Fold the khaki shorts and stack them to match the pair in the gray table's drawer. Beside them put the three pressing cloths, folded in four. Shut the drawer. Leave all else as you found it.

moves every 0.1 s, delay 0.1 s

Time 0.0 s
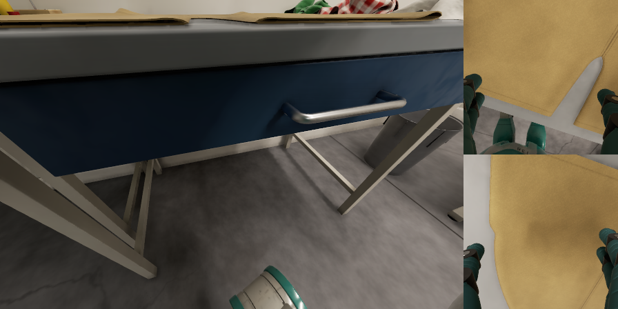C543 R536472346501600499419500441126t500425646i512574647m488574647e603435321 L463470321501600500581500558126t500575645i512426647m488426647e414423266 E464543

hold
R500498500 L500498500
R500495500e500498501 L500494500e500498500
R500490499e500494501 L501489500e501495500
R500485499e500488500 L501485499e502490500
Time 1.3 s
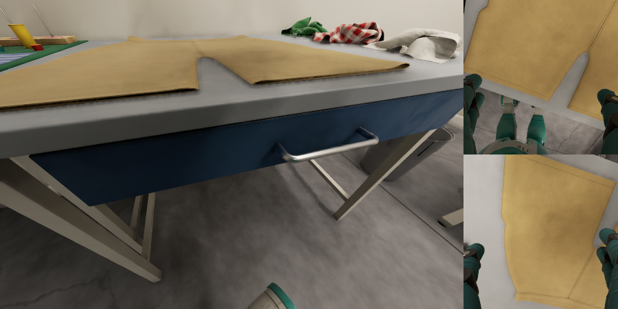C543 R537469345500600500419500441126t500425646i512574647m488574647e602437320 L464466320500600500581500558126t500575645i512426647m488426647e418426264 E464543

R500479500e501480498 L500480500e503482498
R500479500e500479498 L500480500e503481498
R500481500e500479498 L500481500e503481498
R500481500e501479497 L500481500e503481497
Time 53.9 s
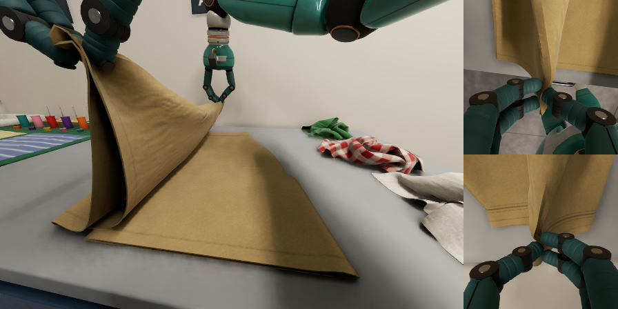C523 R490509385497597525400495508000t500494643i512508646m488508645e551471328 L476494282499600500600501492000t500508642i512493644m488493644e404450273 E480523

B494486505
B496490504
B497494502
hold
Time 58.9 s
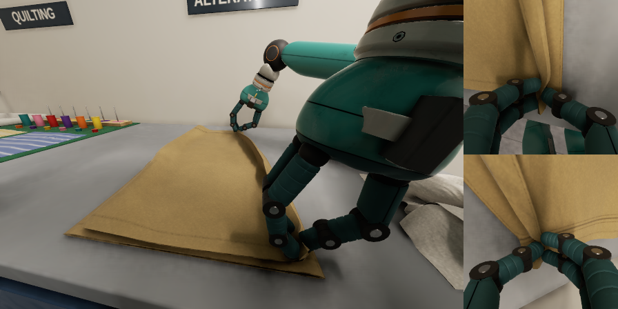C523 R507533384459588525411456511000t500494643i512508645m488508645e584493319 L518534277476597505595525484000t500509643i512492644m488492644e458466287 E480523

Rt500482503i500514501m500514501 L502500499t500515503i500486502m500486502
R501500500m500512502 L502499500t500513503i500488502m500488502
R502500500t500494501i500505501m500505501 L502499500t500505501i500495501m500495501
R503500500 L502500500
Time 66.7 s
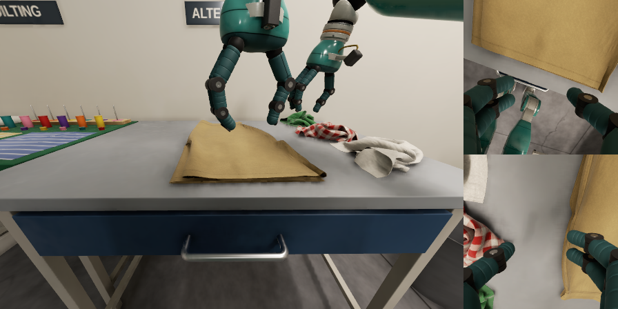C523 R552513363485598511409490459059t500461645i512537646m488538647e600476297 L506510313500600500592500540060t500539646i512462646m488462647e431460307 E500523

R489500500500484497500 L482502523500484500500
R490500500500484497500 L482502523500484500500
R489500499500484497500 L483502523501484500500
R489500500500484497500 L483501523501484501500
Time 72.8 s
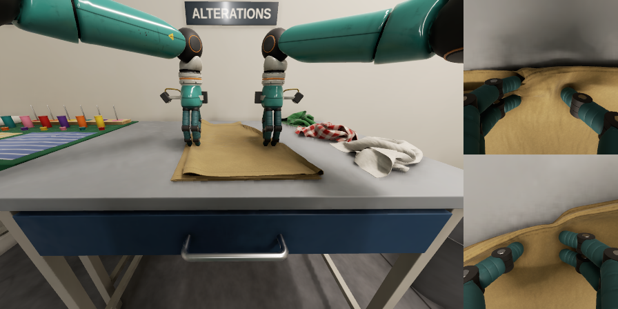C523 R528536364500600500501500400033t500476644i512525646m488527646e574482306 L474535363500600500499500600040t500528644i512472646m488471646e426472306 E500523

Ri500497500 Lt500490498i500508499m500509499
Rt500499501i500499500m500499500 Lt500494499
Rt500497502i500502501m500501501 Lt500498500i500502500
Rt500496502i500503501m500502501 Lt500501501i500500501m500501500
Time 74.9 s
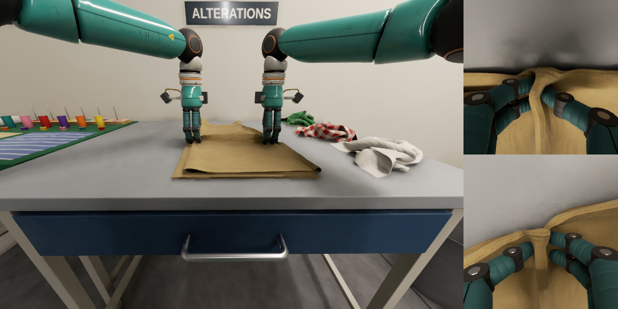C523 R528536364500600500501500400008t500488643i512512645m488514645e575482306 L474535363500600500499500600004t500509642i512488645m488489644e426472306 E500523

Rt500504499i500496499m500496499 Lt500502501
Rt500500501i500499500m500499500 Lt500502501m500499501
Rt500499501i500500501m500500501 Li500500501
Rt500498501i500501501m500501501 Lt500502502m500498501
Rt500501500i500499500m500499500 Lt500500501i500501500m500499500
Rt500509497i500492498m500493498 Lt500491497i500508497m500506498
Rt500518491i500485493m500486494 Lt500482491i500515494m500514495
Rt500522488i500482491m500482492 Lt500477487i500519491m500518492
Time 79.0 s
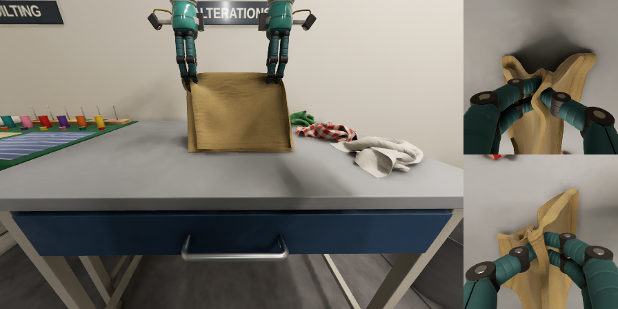C523 R528492367500600508501508400001t500491643i512509645m488510645e572457307 L474491366500600508499492600000t500507643i512493645m488492644e427450305 E500523

R501477502502500500500 L501477502502500500500
R500487501 L500487501
hold
L499500500
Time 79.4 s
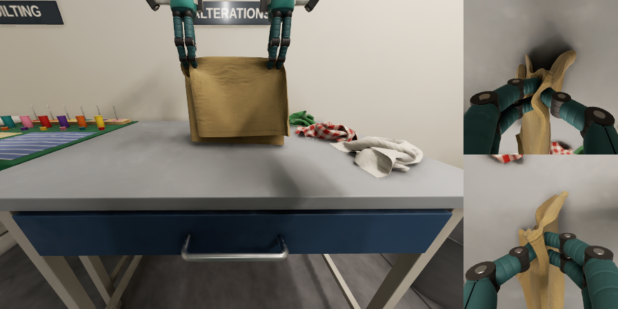C523 R528486367500600509501509400001t500491643i512509645m488510645e572453307 L474485367500600510499490600000t500507643i512493645m488492644e429447305 E500523

hold
hold
hold
hold
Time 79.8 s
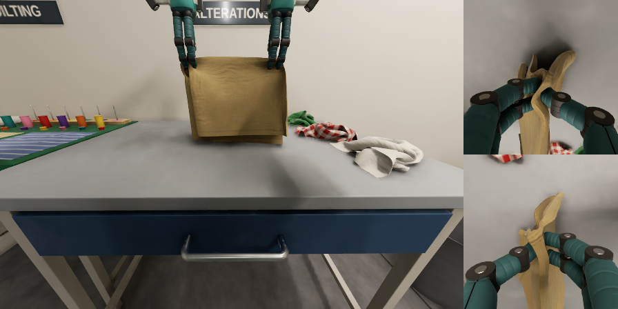C523 R528486367500600509501509400001t500491643i512509645m488510645e572453307 L474485367500600510499490600000t500507643i512493645m488492644e429447305 E500523

hold
hold
hold
hold
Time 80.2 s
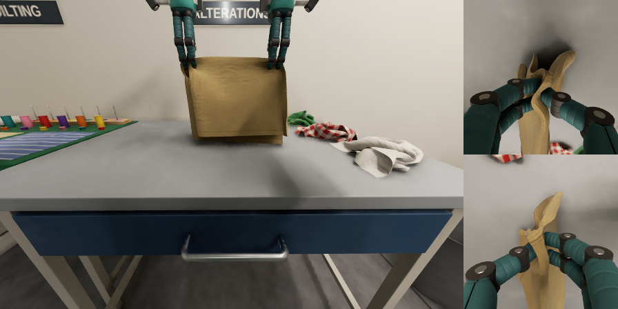C523 R528486367500600509501509400001t500491643i512509645m488510645e572453307 L474485367500600510499490600000t500507643i512493645m488492644e429447305 E500523

hold
hold
hold
hold
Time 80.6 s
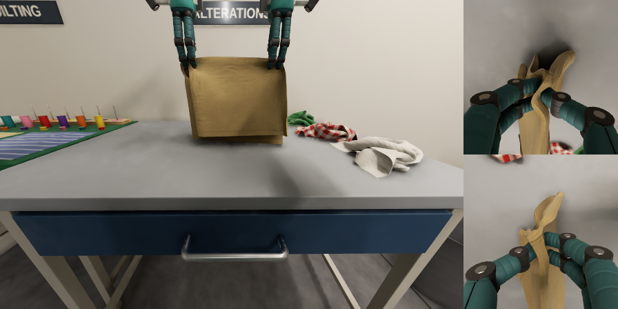C523 R528486367500600509501509400001t500491643i512509645m488510645e572453307 L474485367500600510499490600000t500507643i512493645m488492644e429447305 E500523

hold
hold
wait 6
L500500500
R500501500e501499499 L500501500e500496499
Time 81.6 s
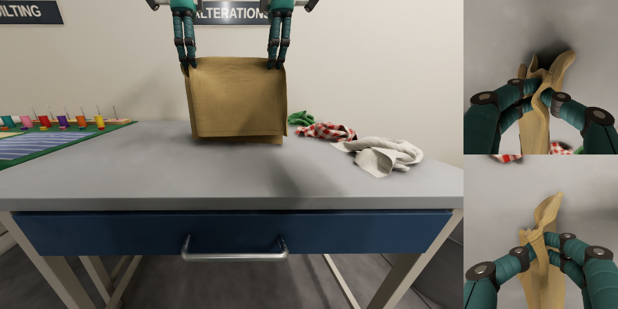C523 R528486367500600509501509400001t500491643i512509645m488510645e572453307 L474485367500600510499490600000t500507643i512493645m488492644e429447305 E500523

Re502497498 Le499493499
R500501500e501494498 L500501500e499493498
Re501493497 Le500493498
Re501491496 Le500490497
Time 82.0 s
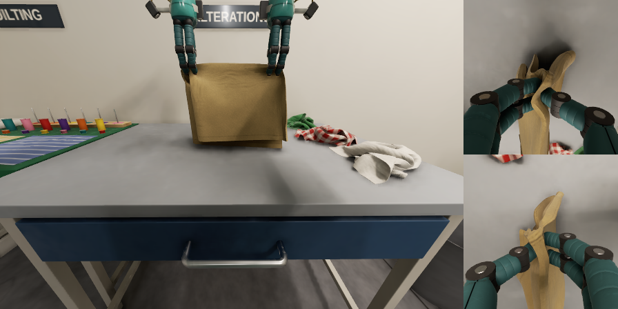C523 R528492367500600510501510400001t500491643i512509645m488510645e572456305 L474491366500600510499490600000t500507643i512493645m488492644e428449303 E500523

Re500490496 Le501489497
Re499488495 Le502489496
Re498488494 L499500500e503489495
R500500500e498488494 L499499500e503489495
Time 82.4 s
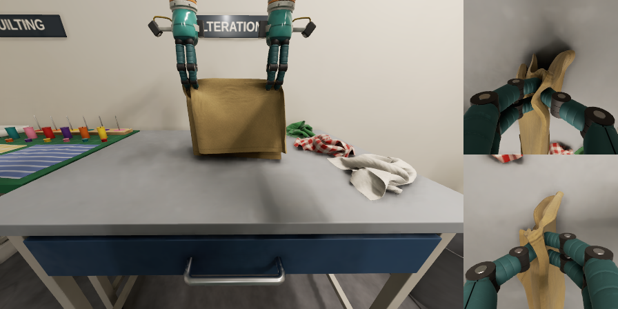C523 R528501365500600510501510400001t500491643i512509645m488510645e571460302 L474500365500600510499490600000t500507643i512493645m488492644e429453300 E500523

R501500500e498490495 Le504491496
R501499500e498493496 L500500500500500501500e503493496
R500497500e499494497 L500496500e503494496
L499499499
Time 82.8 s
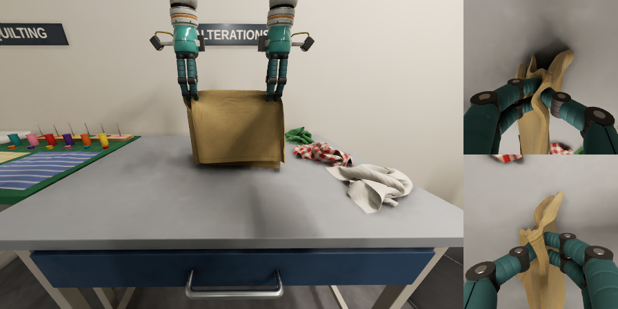C523 R528507365500600509501509400001t500491643i512509645m488510645e570462299 L474506364500600510499490600000t500507643i512493645m488492644e431456298 E500523

R500499500
hold
hold
hold
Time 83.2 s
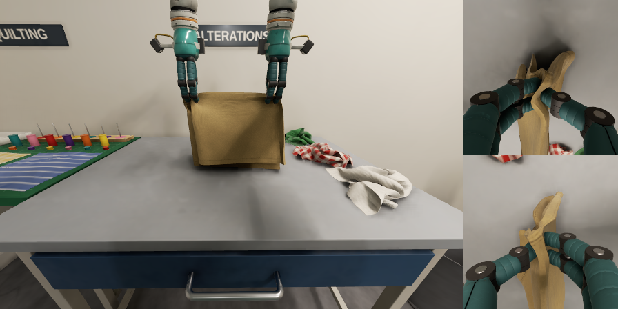C523 R528507365500600509501509400001t500491643i512509645m488510645e570462299 L474506364500600510499490600000t500507643i512493645m488492644e431456298 E500523

hold
L500499500
hold
R500498499502500500500 L500499500502500500500
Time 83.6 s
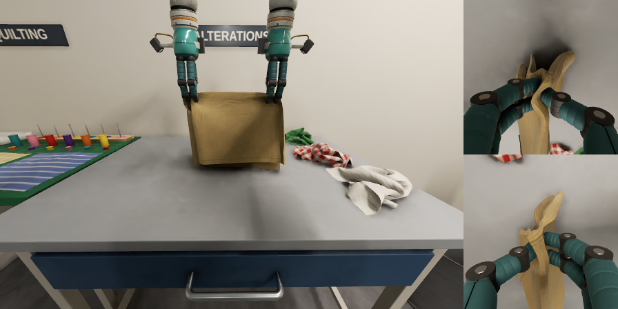C523 R528507365500600509501509400001t500491643i512509645m488510645e570462299 L474506364500600510499490600000t500507643i512493645m488492644e431456298 E500523

R500497497507500500500 L500498498506500500500
R501496495511501500500 L500497495511500500500
R501496493512501500500 L500497492512500500500
R500498491512500500500 L500499491511500500500
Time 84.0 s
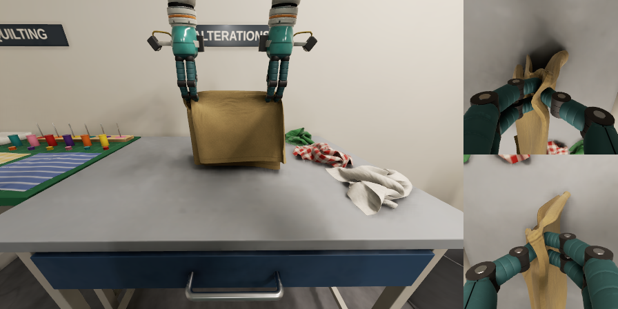C523 R528506363500597523500523403001t500491643i512509645m488510645e579464298 L474505363499597523499477597000t500507643i512493645m488492644e422455296 E500523

R500502490509500500500 L500503491509500500500i500515492
R500506489507500500500 L500507489507501499500m500516493
R500508488505500500500 L500509487505501499500
R500510487505500500500 L500510486504500500500
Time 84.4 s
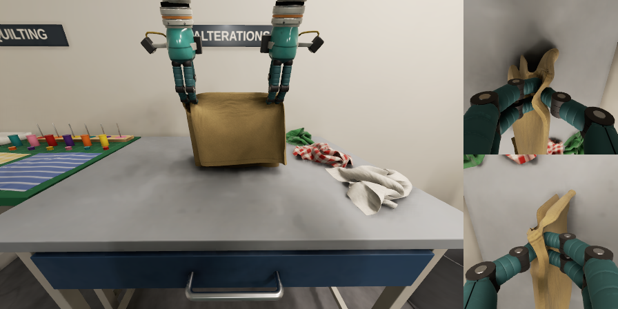C523 R528508359500594534500534406001t500491643i512509645m488510645e587466295 L474508358500594534500466594000t500507643i512493645m488492644e414456293 E500523

R500511486504500500500 L500510486504500500500t500479488
R501512485504500500500 L500511485504500500500
R500513484505500500500 L500513484504500500500
R500515483505500500500 L500515483505500500500
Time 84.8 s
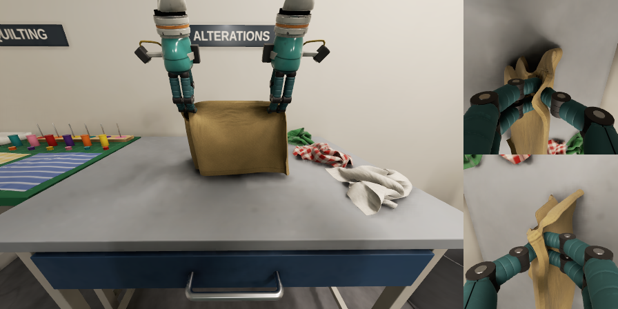C523 R528513352500591541500541409001t500491643i512509645m488510645e593470293 L474513352500592540500460592000t500507643i512493645m488492644e409458291 E500523

R500516481504500500500 L500516481505500500500
R500517481504500500500 L500516480504500500500
R500517481504500500500 L500516481504500500500
R500517481504500500500 L500517481505500500500
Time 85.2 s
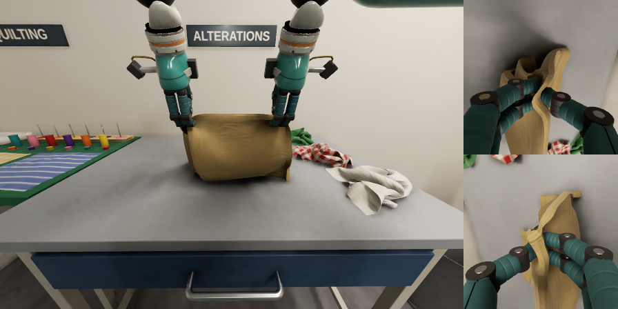C523 R528521344500588547500547412001t500491643i512509645m488510645e597474291 L474520344500588547499453588000t500507643i512493645m488492644e404462290 E500523

R500517481505500500500 L500517481505500500500e494506497
R500518481505500500500 L500517480504500500500e496506498
R500517481505500500500 L500516481504500500500
R500517481504500500500 L500518481504500500500
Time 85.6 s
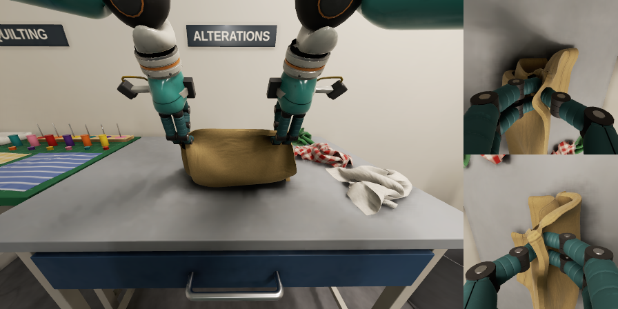C523 R528528336500584554500554416001t500491643i512509645m488510645e601479288 L474527336500585553499447585000t500507643i512493645m488492644e402465289 E500523

R500517481504500500500 L500517481505500500500
R501517481505500500500 L500517480505500500500
R500518481505500500500 L500517481504500500500
R500518482504500500500 L500517481504500501500
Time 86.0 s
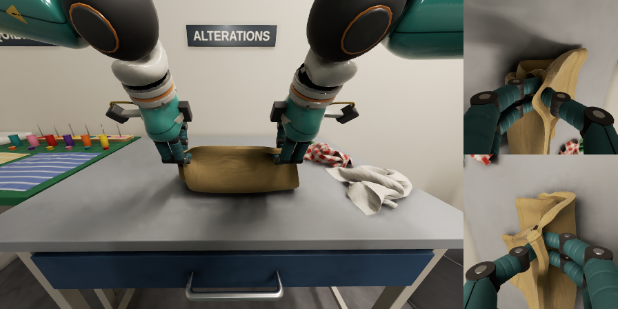C523 R528536328500580559500559420001t500491643i512509645m488510645e602485286 L474535327500581559499441581000t500507643i512493645m488492644e401472288 E500523

R500517481504500500500 L500517481505500501500
R500517481505500500500 L500517481505500500500e503514500
R500516482505500500500 L500516481504500500500i500515492
R500515483504500500500 L501514482504500500500
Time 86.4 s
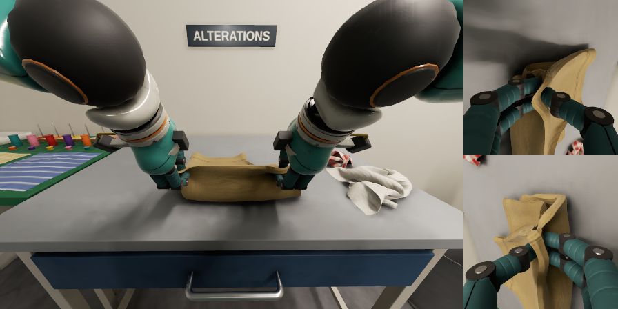C523 R528543320500576565500565424001t500491643i512509645m488510645e602492284 L474542319500577564500436577000t500507643i512494644m488492644e402478288 E500523

R500513484503500500500 L500513484503500500500
R500510485503500500500 L500510485503500500500
R500508486 L500508486
R500508487502500499500 L500507487502500500500
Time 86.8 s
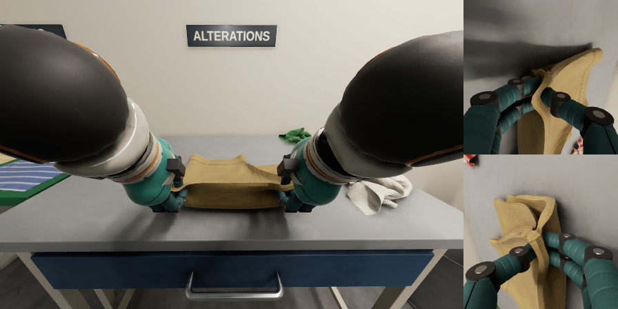C523 R528548313499574568500568426001t500491643i512509645m488510645e602497282 L475547313500574568499432574000t500507643i512494644m488493644e403485287 E500523

R500507488502500500500 L500507488502500500500
R500508487502500500500 L500508487502500500500
R500507487502500500500 L500507487502500500500e506506502
R500507487502500500500 L500507487502500500500e514492509
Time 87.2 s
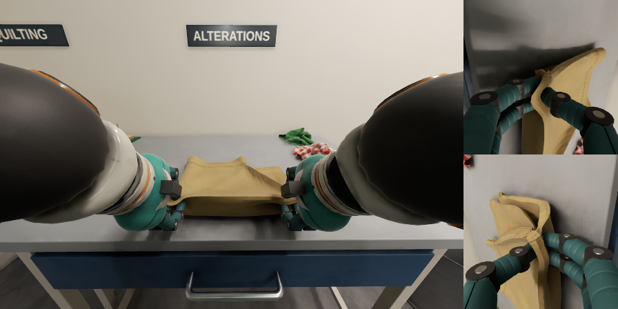C523 R528551308500571570500570429001t500491643i512509645m488510645e601502281 L474550307500572570499430572000t500507643i512494644m488493644e405489287 E500523

R500507488503500500500 L501507487502500500500e523479516
R500507489 L500506489502500500500e526477516
R500504493501500500500 L499504493e517487509
L499501498
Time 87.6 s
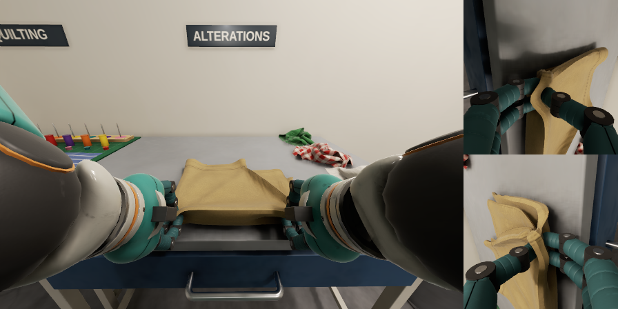C523 R528554303500569572500572431001t500491643i512508645m488510645e600505279 L475553303500569572499428569000t500507643i512494644m488493644e414482293 E500523

hold
hold
hold
hold
R500501496499500500500 L500501496499500500500
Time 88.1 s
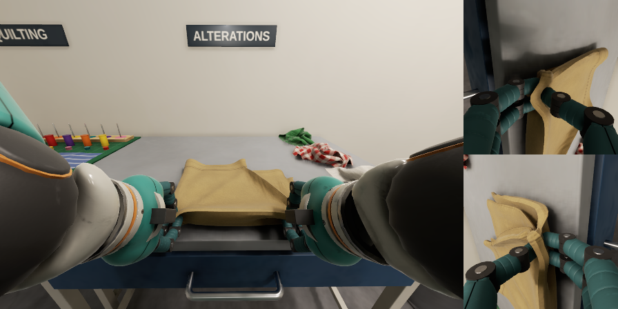C523 R528554303500569572500572431001t500491643i512508645m488510645e600506279 L475553303500570572499428570000t500507643i512494644m488493644e414481293 E500523

R501502492497500500500 L500502491497500500500
R500503489496500500500 L500502489496500500500
R500502490497500500500 L500502490496500500500
R500502490497500500500 L500502490497500500500
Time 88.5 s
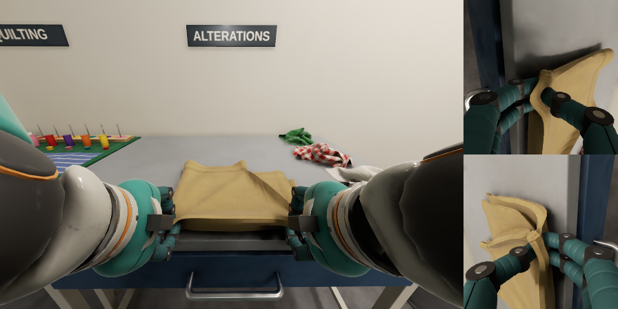C523 R528555299500573569500569427001t500491643i512508645m488510645e600507278 L475554299500573568499432573000t500507643i512494644m488493644e414482293 E500523

R500502491497500500500i500483492m500483492 L500503491497500500500t500480488i500515493
R500502495498500500500t500511494i500492496m500492496 L500502494t500489493i500506496m500507496
R500501497t500492500i500509500m500508500 L500501497t500509500i500489501m500490501
Rt500479502i500520501m500519501 Lt500523502i500478502m500478502
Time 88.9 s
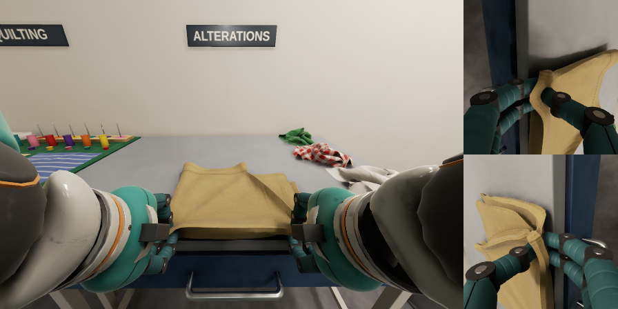C523 R528556296500575567500567425007t500489643i512512645m488513645e600507278 L474554296500575566499434575004t500510642i512489644m488489644e414484292 E500523

Rt500476503i500523502m500521502 Lt500526503i500476502m500476502
Ri500517501m500516501 Lm500483501
Rt500493501i500507501m500507501 Lt500507501i500492501m500493501
Rm500502500 L500500500i500498500
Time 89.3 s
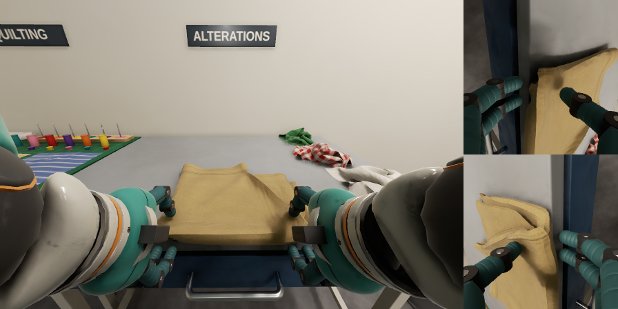C523 R528556296500575567500567425046t500468646i512531647m488531647e600507278 L474554296500575566499434575046t500532646i512469647m488469647e414484292 E500523

hold
R500501499 L500500499m500501500
hold
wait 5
R500496498496500500500 L500497498496500500500
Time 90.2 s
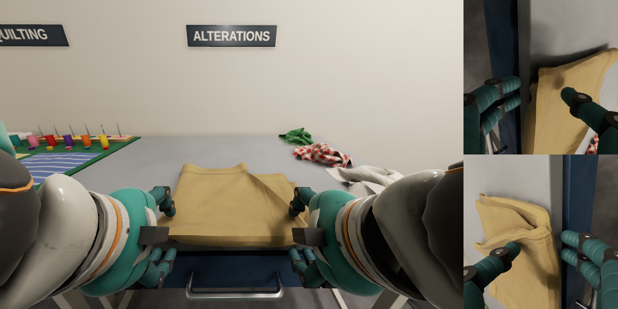C523 R528556296500575567500567425046t500468646i512531647m488531647e600508278 L474554296500575566499434575045t500532646i512469646m488470647e414484292 E500523

R501492496492500500500 L499493496492500500500e495484501
R501490496490500500500 L498491496490500500500
R501491497490500500500 L499491497490500500500
R501491497490500500500 L499492497490500500500
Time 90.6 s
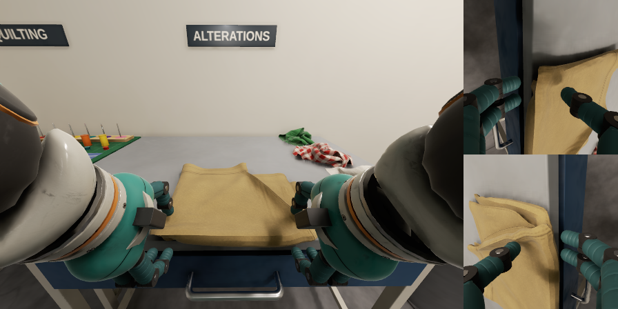C523 R528552294500583556500556417045t500468646i512531647m488531647e601504279 L474551294500583556499444583045t500532646i512469646m488470647e411477292 E500523

R501491496491500500500 L499492496491500500500
R501494498494500500500
L500498499498500500500
hold
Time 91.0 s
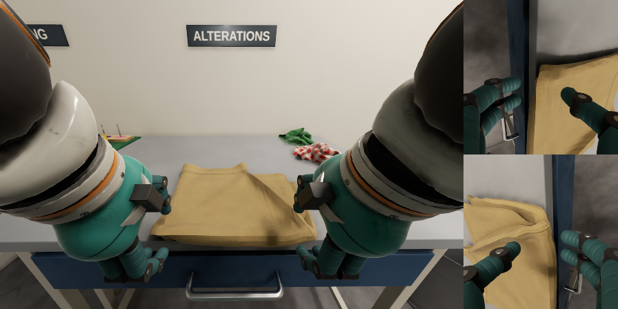C523 R529550293500588548500548412045t500468646i512531647m488531647e602501280 L474549292500588548500452588045t500532646i512469646m488470647e409473292 E500523

L500500501
hold
B493503500
B480508500
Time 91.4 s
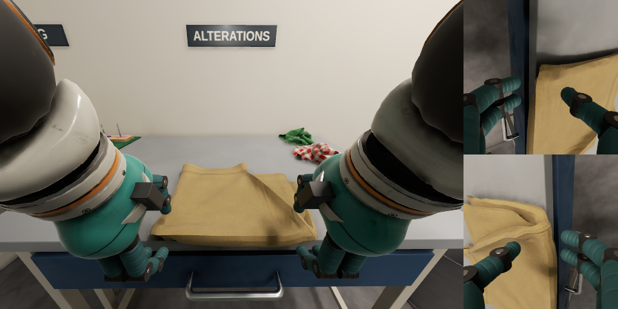C523 R529550293500588548500548412045t500468646i512531647m488531647e602501280 L474549293500588548500452588045t500532646i512469646m488470647e408473291 E500523

R499499497 B467515500
B456520500
B449522500
B447523500
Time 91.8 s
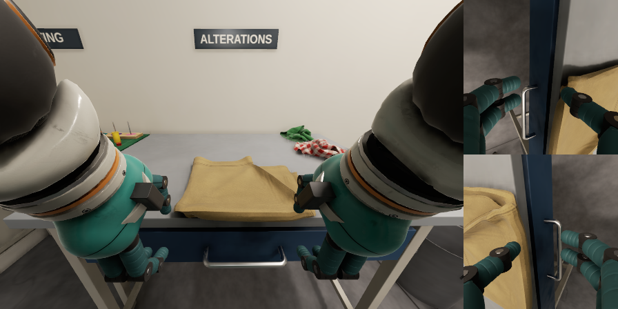C523 R529550293500588548500548412045t500468646i512531647m488531647e602501280 L474549293500588548500452588045t500532646i512469646m488470647e409473292 E500523

B450522500
B456520500
B465515500
B478510500
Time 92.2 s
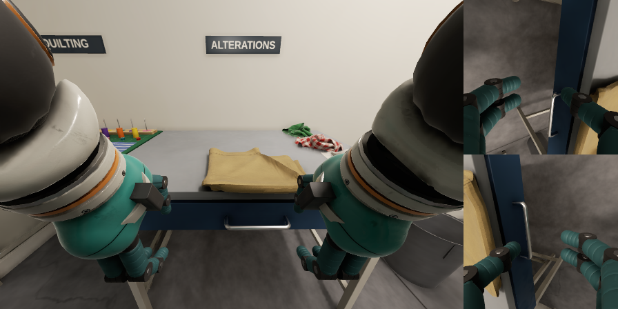C523 R529550293500587549500549413045t500468646i512531647m488531647e602501281 L474549293500587548500452587045t500532646i512469646m488470647e409473292 E500523

B492504500
hold
hold
hold
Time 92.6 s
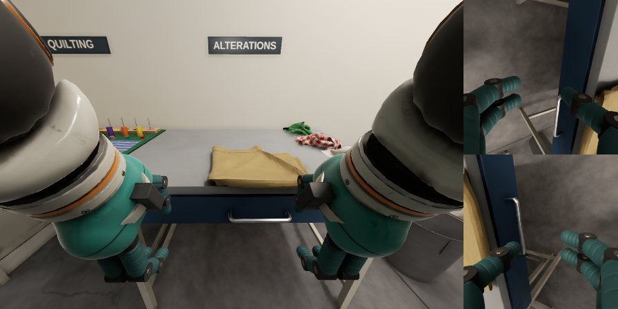C523 R529550293500588548500548412045t500468646i512531647m488531647e602501280 L474549293500588548500452588045t500532646i512469646m488470647e408473291 E500523

hold
hold
hold
hold
